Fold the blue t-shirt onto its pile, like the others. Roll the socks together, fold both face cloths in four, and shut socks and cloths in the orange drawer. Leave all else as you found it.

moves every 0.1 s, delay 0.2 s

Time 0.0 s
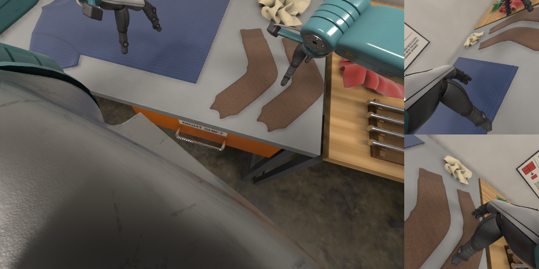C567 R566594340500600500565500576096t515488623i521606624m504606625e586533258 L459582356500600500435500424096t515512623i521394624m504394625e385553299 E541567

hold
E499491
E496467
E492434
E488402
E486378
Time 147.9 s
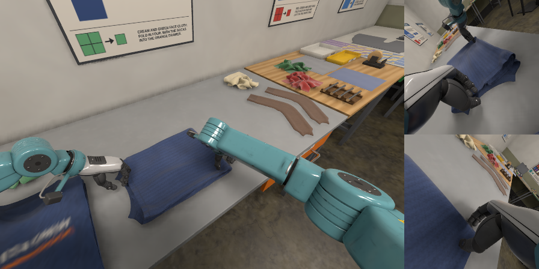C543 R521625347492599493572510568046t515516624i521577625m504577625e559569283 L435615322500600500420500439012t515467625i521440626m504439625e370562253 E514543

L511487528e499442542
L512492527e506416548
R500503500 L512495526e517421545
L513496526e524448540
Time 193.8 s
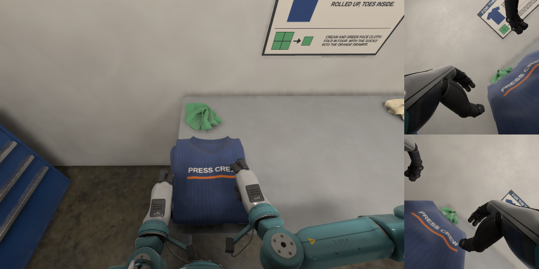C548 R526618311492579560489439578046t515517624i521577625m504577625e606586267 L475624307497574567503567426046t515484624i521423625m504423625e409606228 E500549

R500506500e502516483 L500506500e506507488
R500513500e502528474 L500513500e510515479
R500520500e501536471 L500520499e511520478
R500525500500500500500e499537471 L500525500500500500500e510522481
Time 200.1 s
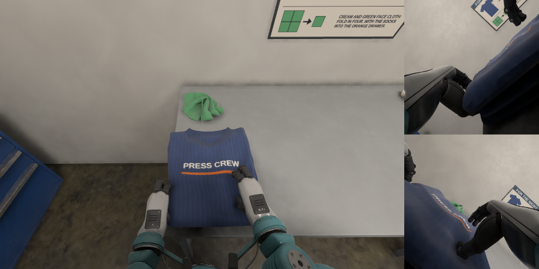C548 R526614303491580560489440579054t519509621i521577625m504577625e602601229 L473625300497576565503565424036t512480624i521431625m504427625e415606208 E500549

Rt497500501 Li500501500
Rt497501501 Lt502499500i500502500m500502500
Rt497501501
R500503502t497502501 Li500502500
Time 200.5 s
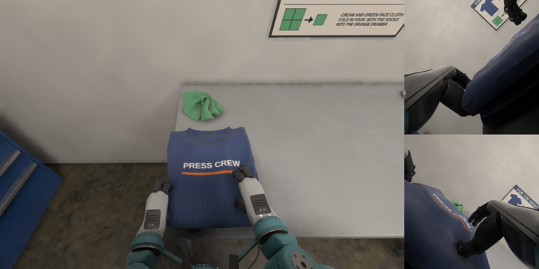C548 R526614303491580560489440579051t518511622i521577625m504577625e602601229 L473625300497576565503565424036t513481625i521432625m504428626e415606209 E500549

Rt498502500 Lt503498500m500501500
Rt498502500
Rt498501501
Rt499501501 Lt502498500i500501500m500501500
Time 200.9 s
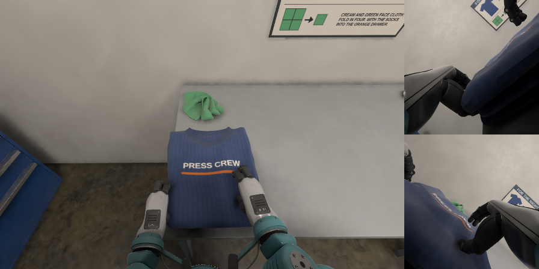C548 R526614303491580560489440579046t516516622i521577625m504577625e602601229 L473625300497576565503565424034t513480624i521434625m504430626e415606208 E500549

hold
Rt499500501i500499500m500499500 Li500502500
Rt500503502i500495500m500495500 L500500501t502498500
R501501501499500500500 L499500501500501500500m500501500
R500500501497501500500t500503501i500495500m500496500 L498500501499502500500t502497500
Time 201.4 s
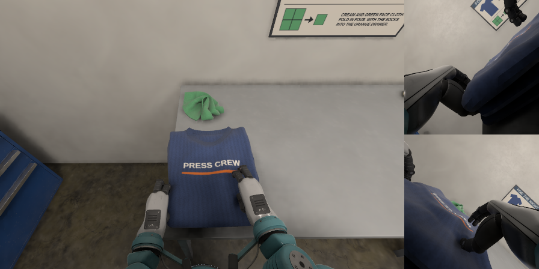C548 R526614303491580560489439579044t515518623i521577625m504577625e602601229 L473625300497576565503565424032t513480624i521435626m504431626e415606208 E500549

R500500502497501499500t500503500i500496500m500496500 L496500501
R500499503497501499500t500505499i500496499m500498500 L495499501499502500500i500501500m500501500
R500498503496501500500t500499500i500499500m499500500 L495499501499502499500t501497500i500498500m500500499
R499498503496501500500t500502500i500498500m500499500 L495499501499502500500t500503500i500490500m500494500
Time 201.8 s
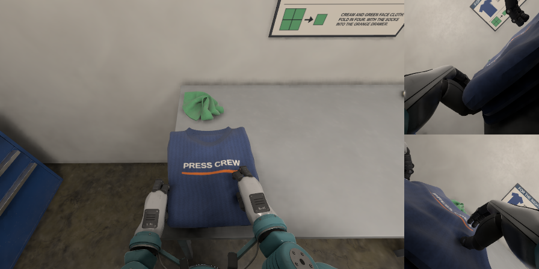C548 R526615303492582557489442581033t515523624i521570625m504571625e600602230 L472624300498577564501564423029t515477625i521436626m504431626e412605209 E500549

R499498503497501499500t501511498i500492499m500496499 L495499501499502500500t500506500i500488500m500492500
R500498503497500499500t500501500i500500501m500499500 L494498502499502500500
R500497503496500499500i500503500 L494498502499502500500
R500497503496501500500 L494498502499502500500
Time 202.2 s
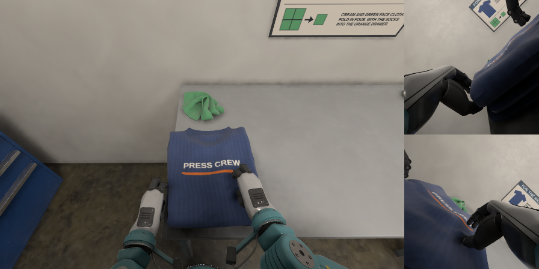C548 R526614304494585553490447584023t516529623i521565625m504568625e598603232 L470624301501578563499563422040t515480625i521426626m504426625e408603210 E500549

R500497504496501500500 L493498503499502500500
R500497505496501499500 L492497504498502500500
R500496507495501499500 L492494506496503500500
R500495510495500500500 L491491509495504500500
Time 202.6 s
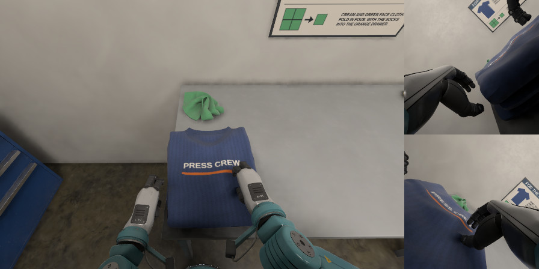C548 R526613306495588548490452587030t515525624i521569625m504570625e596604235 L468623302502579562497562421043t515482625i521424626m504424625e404601211 E500549

R500495513495500500500 L490488512495504500500
R500494516495500499500 L490485515496504500500
R500493518495500499500 L490482517496504501500
R500493519495500499500e494497525 L491481518495504501500
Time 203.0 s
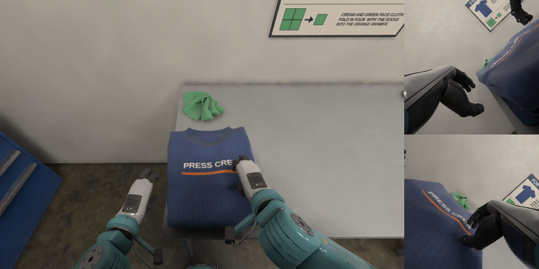C548 R526611309495591542490458590030t515525624i521570625m504570625e594605240 L464620305505582557493557418043t515482625i521424626m504424625e399599216 E500549

R500492520494500500500 L493481518495504501500
R502492521494500500500 L495482519494503501500
R503491522494499499500 L497482520493501501500e496495536
R505489523495499499500 L498482521493500501500
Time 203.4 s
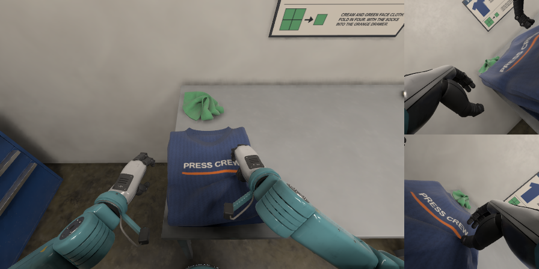C548 R526608317496594535490465593030t515524624i521570625m504570625e591604250 L461612312508586551487551415043t515482625i521424626m504424625e393596228 E500549

R507488525495499499500 L498482523492499501500
R509488528494499499500 L499482524492499501500
R511486530494499500500 L499481525492499501500
R513485531494499500500 L499480527492499501500
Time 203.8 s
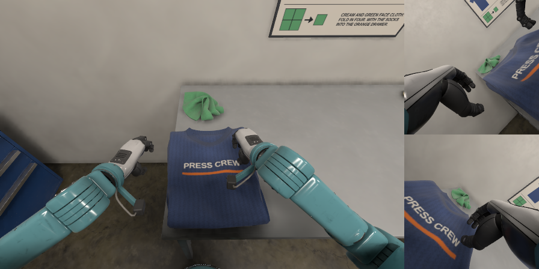C548 R529603328498597526488474596030t515524624i521570625m504570625e588600263 L459604322506592540486540410044t515482625i521424626m504424625e394595247 E500549

R515484532494499499500 L500479528492499501500
R513486528496499499500 L500482524493499501500
R510489521497500500500 L500487518495499501500
R505494512 L500492510
